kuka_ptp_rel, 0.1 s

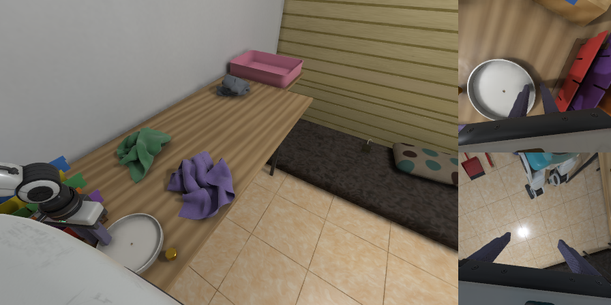R joints 116 70 -82 126 -63 110 -83, 310 -290 344, 0 0 -100, 58 81 0, 128. L joints 42 110 -91 127 71 -44 47, 182 469 21, 0 0 -100, -37 93 0, 29. Torso joints 389. Base. Camera 143 38 583, 64 33 -69, 46 -89 0

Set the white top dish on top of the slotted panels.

L: GRIP(0.0)
